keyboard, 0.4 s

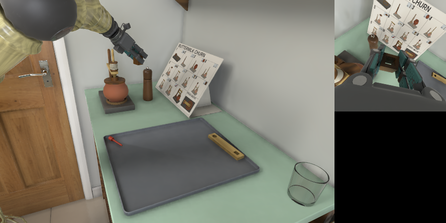R -125 237 1015, 53 67 52, 70 0 -71, 36. Base. Camera 521, 1 46 89, 100 -3 0

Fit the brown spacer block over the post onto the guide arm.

> a61 r32 w60 e7 l1 x10
